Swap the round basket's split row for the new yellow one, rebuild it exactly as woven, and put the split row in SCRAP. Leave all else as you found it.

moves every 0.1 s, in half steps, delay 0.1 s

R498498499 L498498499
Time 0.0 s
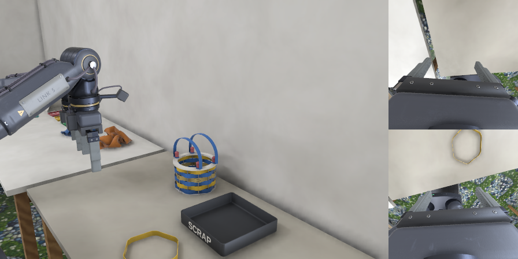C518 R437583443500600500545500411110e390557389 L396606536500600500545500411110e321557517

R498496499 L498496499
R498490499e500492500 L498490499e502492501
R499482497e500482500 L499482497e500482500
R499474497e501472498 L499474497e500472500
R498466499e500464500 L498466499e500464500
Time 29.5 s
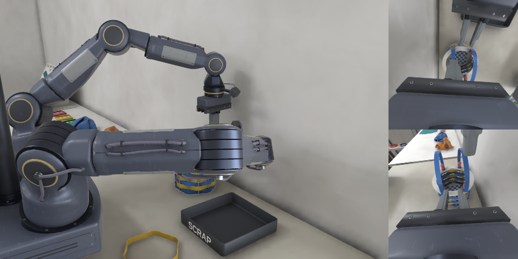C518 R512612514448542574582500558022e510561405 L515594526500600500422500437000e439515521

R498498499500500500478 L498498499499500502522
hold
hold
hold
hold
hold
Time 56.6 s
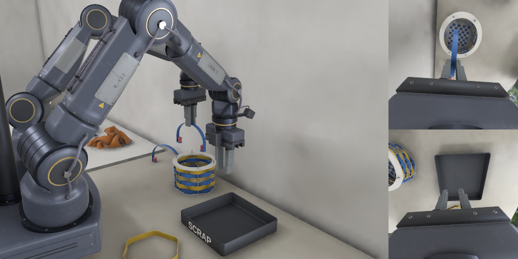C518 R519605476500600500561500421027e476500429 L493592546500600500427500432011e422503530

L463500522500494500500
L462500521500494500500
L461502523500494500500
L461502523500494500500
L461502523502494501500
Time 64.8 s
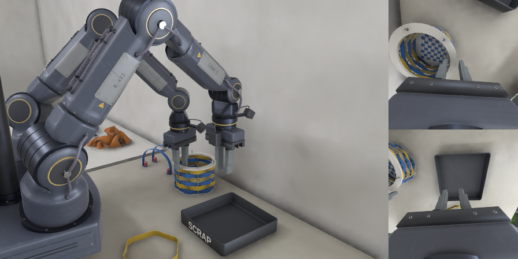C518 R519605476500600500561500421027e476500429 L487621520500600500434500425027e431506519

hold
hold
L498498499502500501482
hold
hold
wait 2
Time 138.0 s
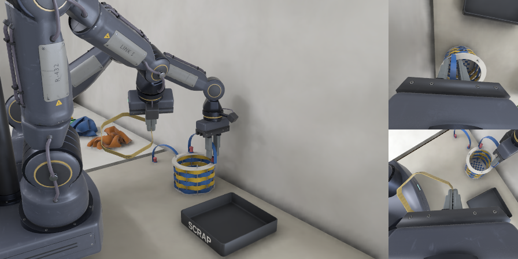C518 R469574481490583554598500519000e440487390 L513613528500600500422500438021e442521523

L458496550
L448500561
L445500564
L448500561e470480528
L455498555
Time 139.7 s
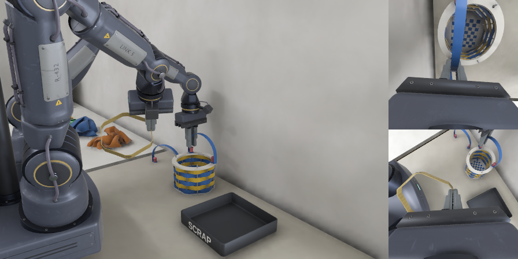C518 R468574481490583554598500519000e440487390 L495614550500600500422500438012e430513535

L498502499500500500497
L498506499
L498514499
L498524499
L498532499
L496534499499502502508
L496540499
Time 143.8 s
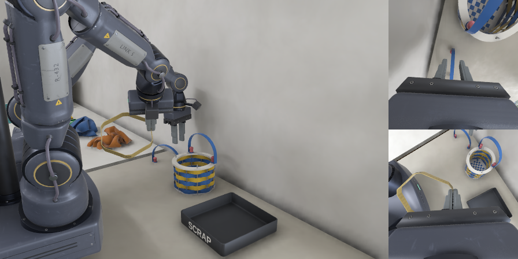C518 R468574481490583554598500519000e440487390 L482618569501600500440500420030e424513544

hold
hold
hold
L498498499
L498502499
L498518499500498500500
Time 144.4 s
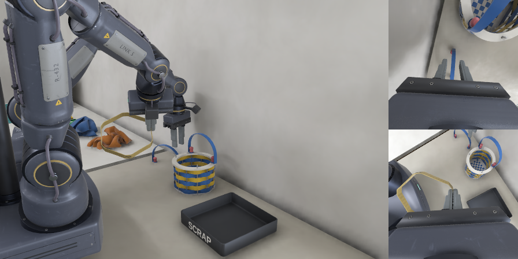C518 R468574481490583554598500519000e440487390 L482620569501600500440500420030e425513544

L498538499
L498558499
L498570499
L498566499e530540506
L498554499500500500500
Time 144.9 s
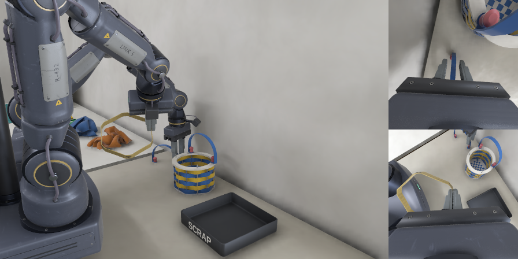C518 R468574481490583554598500519000e440487390 L482635569500600500441500419030e431522546

L499542497
L498530499
L500514500
hold
hold
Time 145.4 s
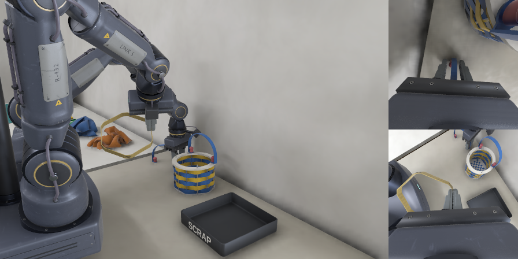C518 R468574481490583554598500519000e440487390 L482643569500600500441500419030e433526547

L498498499
L498498499500500500483
hold
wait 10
L498498499
L494496498
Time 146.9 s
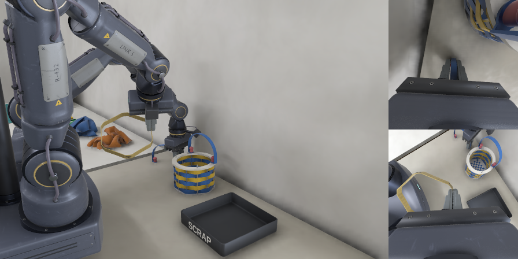C518 R468574481490583554598500519000e440487390 L482643569500600500441500419014e433526547

L492498498
L494500498
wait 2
L498500499500500500513
hold
L498498499
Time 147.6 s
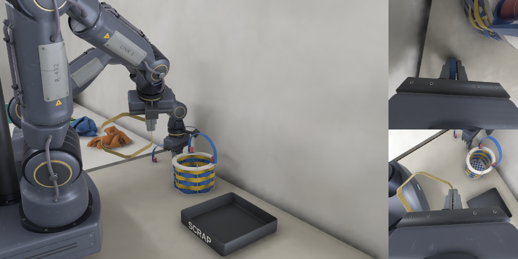C518 R468574481490583554598500519000e440487390 L481643569500600500441500419014e433526547

hold
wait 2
L498496499
L498482499
L496466501
L484448510
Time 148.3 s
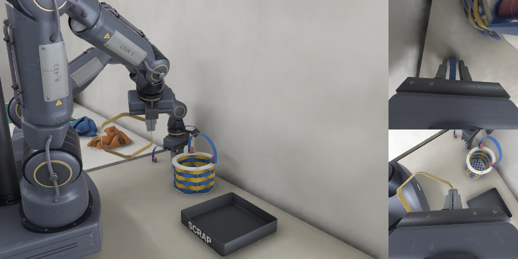C518 R468574481490583554598500519000e440487390 L481641569500600500441500419027e432525547

L470440520
L456444532
L448458536
L459470529
L472478520
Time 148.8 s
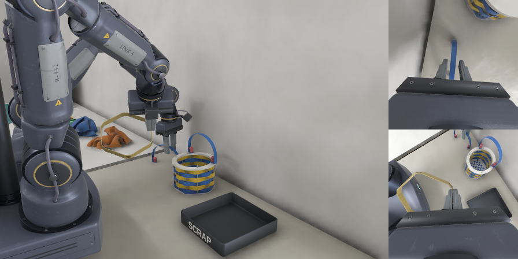C518 R468574481490583554598500519000e440487390 L471627576500600500441500419027e420514549

L484490510
hold
hold
hold
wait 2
L501498498
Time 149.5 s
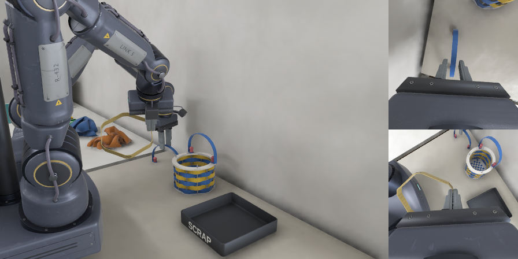C518 R468574481490583554598500519000e440487390 L469625578500600500441500419027e419513550

hold
L499498497
hold
hold
L498498499500500500481
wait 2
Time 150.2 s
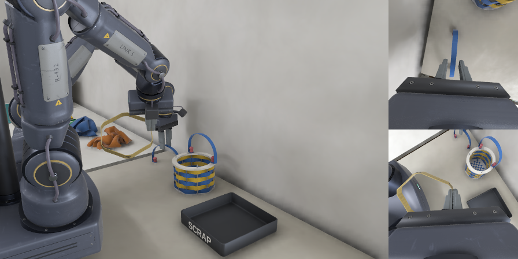C518 R468574481490583554598500519000e440487390 L469625578500600500441500419026e419513549

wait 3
L499498497500500500496
hold
L498494499
L500490500
L500486500
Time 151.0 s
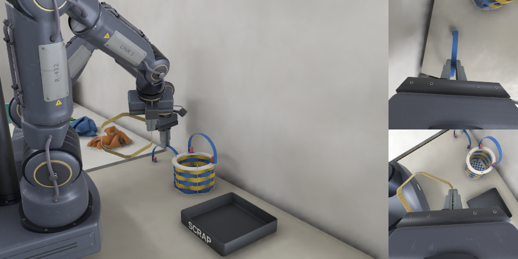C518 R468574481490583554598500519000e440487390 L469624578500600500441500419011e419513549

L499480497
L499474497
L499472496
L500470494
L503468491500502500500
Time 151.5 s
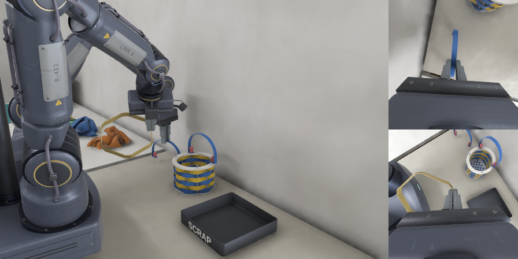C518 R468574481490583554598500519000e440487390 L469618578500600500441500419011e416509548

L503470491
L503470491
L502470488500502500500
L502470488
L501472490
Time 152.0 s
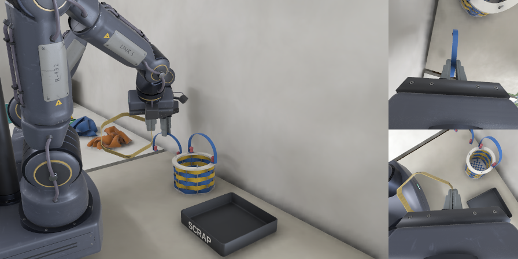C518 R468574481490583554598500519000e440487390 L470610575500600500440500420011e414506545

L503470491
L503472491500502500500
L503472491
L501472490
L501472490500502500500
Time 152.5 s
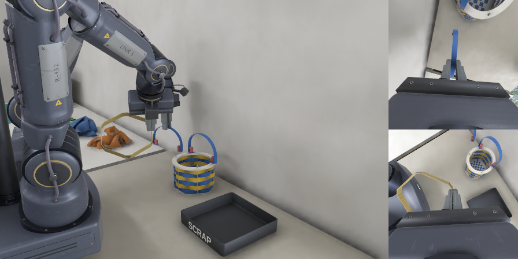C518 R468574481490583554598500519000e440487390 L471602573500600500439500421011e411503543

L501474490
L503472491
L503472491
L501474490500502500500
L503474491
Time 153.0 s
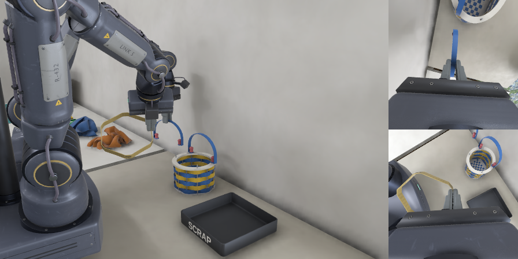C518 R468574481490583554598500519000e440487390 L472595570500600500438500422011e409500541

L503474491
L501474490
L501474492500502500500
L501474492
L503474491
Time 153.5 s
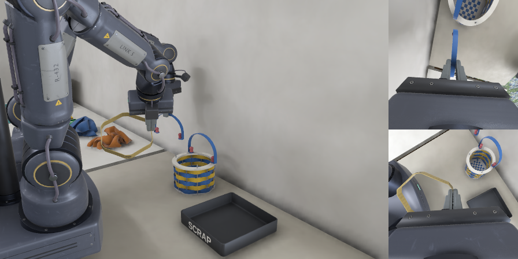C518 R468574481490583554598500519000e440487390 L473588568500600500437500423011e408498539

L504474489
L504474489501502498500
L502476486
L504476482500502500500
L506476481500504500500
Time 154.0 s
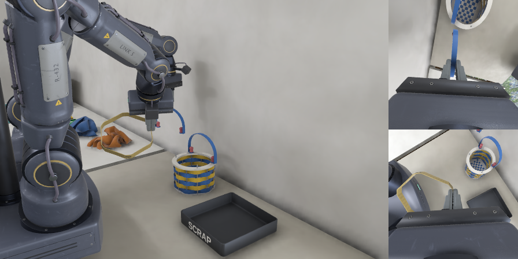C518 R468574481490583554598500519000e440487390 L475582564500600500436500423011e406497537

L507476477500504500500
L511476474500504500500
L514478465500506500500
L517484455500506500500
L519494449500506500500e516496478
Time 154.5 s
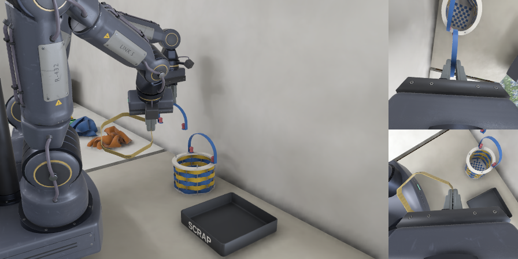C518 R468574481490583554598500519000e440487390 L479576556500600500432500427011e406495534

L518504451500508500500
L516512459500506500500
L513518468500504500500
L511518472500504500500
L509520472500504500500
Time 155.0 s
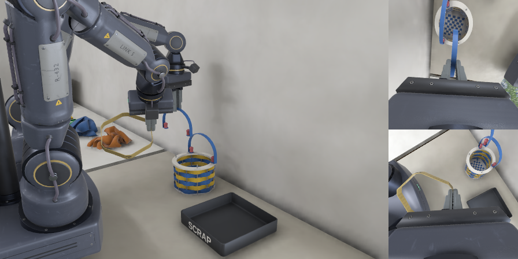C518 R468574481490583554598500519000e440487390 L483580545500600500428500430011e411496530

L509520472500504500500
L509520472500504500500
L510520470501504498500
L512520470501504498500
L512522470500506500500
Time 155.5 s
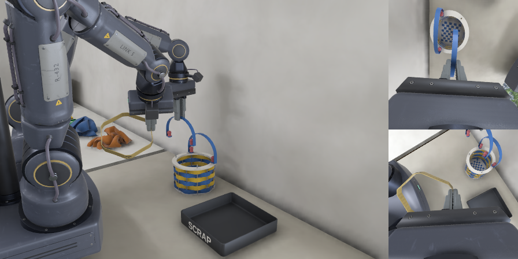C518 R468574481490583554598500519000e440487390 L487586537500600501426500433011e415497528

L511522472500506500500
L510522470500504500500
L510522470500504500500
L509522472500504500500
L507522477
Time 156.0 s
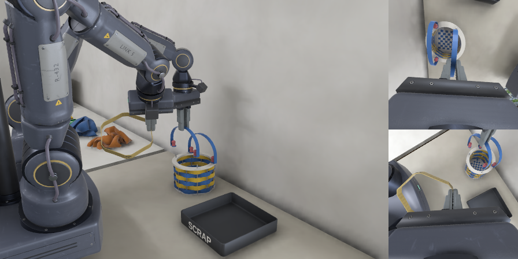C518 R468574481490583554598500519000e440487390 L490593529500600501423500437011e420499525

L505522485499502497500
L501520492
L499510497500500500500
hold
hold
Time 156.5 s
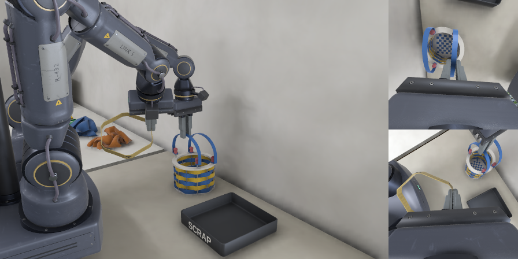C518 R468574481490583554598500519000e440487390 L491597527500600500422500437011e422501525

hold
hold
hold
L497500501
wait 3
L497498501500502500500
L497500501
L497502501500502500500
L498504499
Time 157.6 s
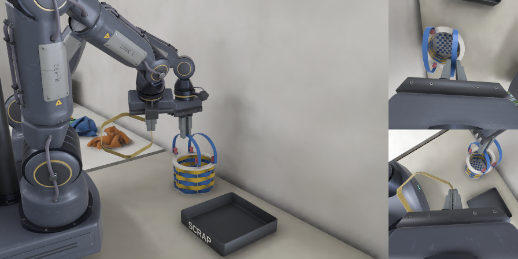C518 R468574481490583554598500519000e440487390 L491597528500600500421500438011e422501525

L498506499
L498508499
hold
hold
hold
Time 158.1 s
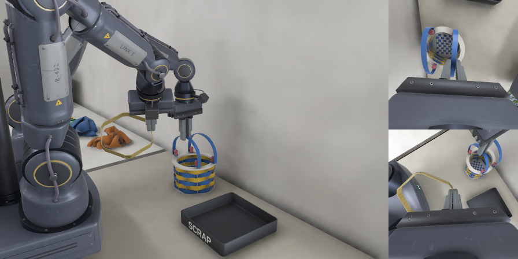C518 R468574481490583554598500519000e440487390 L491599528500600500421500438011e423501525

L497500501
L497504501
L498506499
L498506499
hold
hold
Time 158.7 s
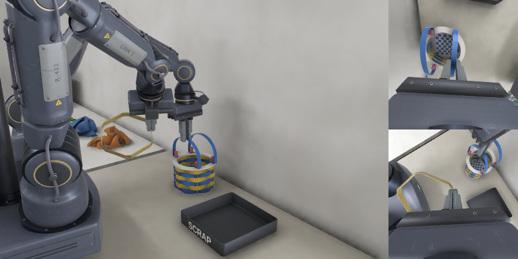C518 R468574481490583554598500519000e440487390 L491600528500600500421500438011e423502526

hold
L498500499500500500510
hold
hold
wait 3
L499502496
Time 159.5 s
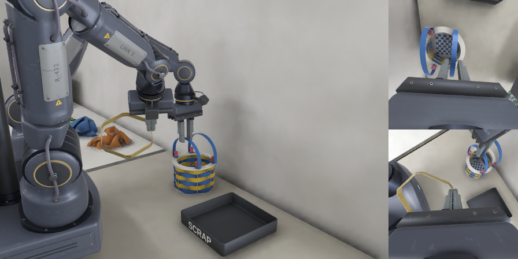C518 R468574481490583554598500519000e440487390 L491600528500600500421500438021e423502526

L506510489
L515520480
L523532468
L530538461
L529538463
